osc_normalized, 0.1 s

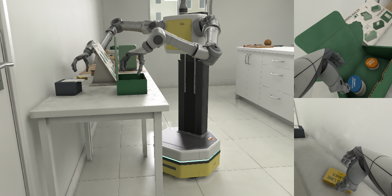R 586 -578 872, 23 31 -92, 93 -36 11, 69, tips 12 8 134, 25 93 135, 7 94 135, -11 94 131. L 734 82 923, 9 -23 -97, -37 90 -25, 67, tips 12 -9 134, 25 -92 136, 7 -92 135, -11 -93 131. Base. Camera 1721 995 1096, -75 -62 -24, -63 78 -3

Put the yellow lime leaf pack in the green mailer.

[0.003, -0.003, -0.069, -0.001, 0.004, 0.001, -0.31, 0.001, 0.009, 0.000, 0.000, 0.000, 0.000, 0.000, 0.000, 0.000, 0.000, 0.000, 0.000, 0.003, -0.001, -0.002, 0.000, 0.000, 0.000, -0.29, 0.000, 0.000, 0.000, 0.000, 0.000, 0.000, 0.000, 0.000, 0.000, 0.000, 0.000, 0.000, 0.000, 0.000, 0.000]
